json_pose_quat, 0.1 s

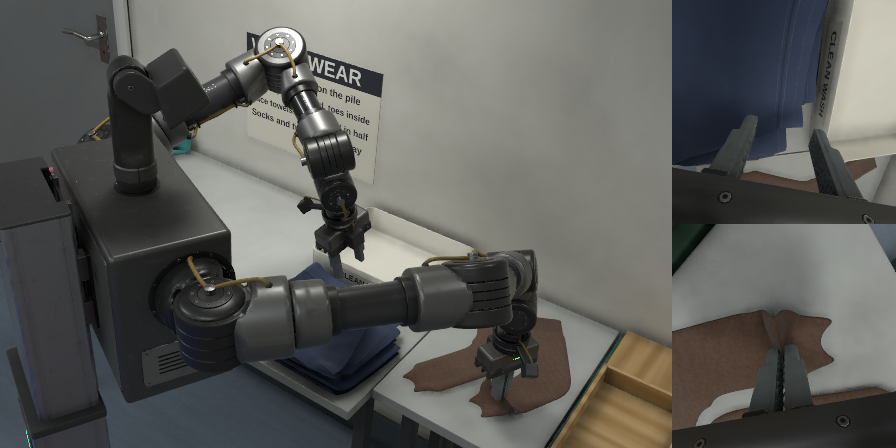R 640 -267 782, 3 0 -100, -100 4 -3, 4. L 490 71 911, 25 7 -97, 93 25 26, 51. Base. Camera -219 -1044 1847, 44 72 -54, 87 -49 5
{"right": {"position": [0.640, -0.267, 0.782], "rotation": [0.009, -0.693, 0.721, -0.010], "gripper": 0.004}, "left": {"position": [0.490, 0.071, 0.911], "rotation": [0.080, 0.605, 0.785, 0.103], "gripper": 0.051}, "base": [0.000, 0.000, 0.000]}

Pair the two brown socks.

{"right": {"position": [0.648, -0.265, 0.813], "rotation": [0.022, -0.693, 0.721, -0.021], "gripper": 0.006}, "left": {"position": [0.489, 0.071, 0.912]}}
